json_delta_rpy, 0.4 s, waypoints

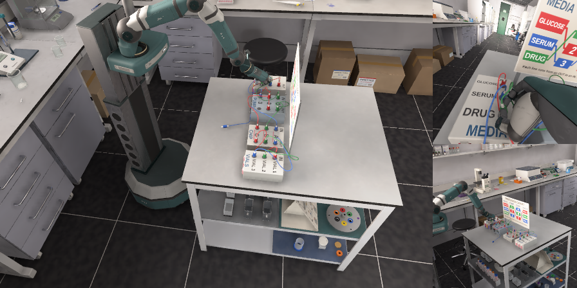R 637 304 91, 2 44 -90, 99 -11 -3, 2, tips 17 34 107, 19 57 109, 6 46 63. Base. Camera 1007 -1030 1173, -30 58 -76, 91 41 -5

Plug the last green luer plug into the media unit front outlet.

{"arm": {"position": {"x": -2.3, "y": 0.6, "z": 1.3}, "rotation": {"roll": 11.1, "pitch": -1.3, "yaw": -9.1}, "grip": 0.00, "thumb": {"thumb_x": 1.4, "thumb_y": 9.1, "thumb_z": -4.2}, "index": {"index_x": 1.5, "index_y": -9.2, "index_z": -5.3}, "middle": {"middle_x": 0.0, "middle_y": 0.0, "middle_z": -0.5}}}
